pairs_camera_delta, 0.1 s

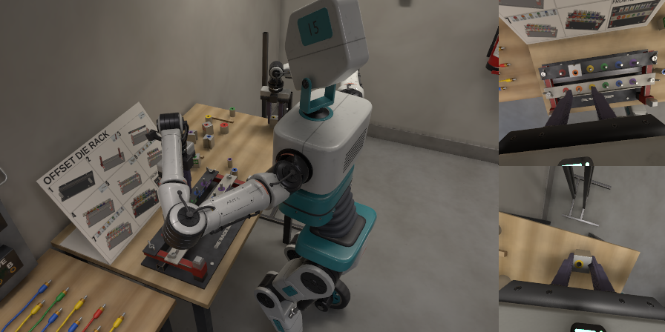R 118 -211 1798, 1 77 64, 96 17 -22, 38. L -204 91 1177, 2 77 63, 39 -59 71, 47. Base. Camera 1004, -1 -77 -63

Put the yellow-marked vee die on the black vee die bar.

R: position x=-4 y=-10 z=-14 rotation rx=+0.0 ry=-1.4 rz=-0.7 grip=-37 | L: position x=+0 y=+0 z=+0 | base forward=+0 left=+0 turn_left=+0.0
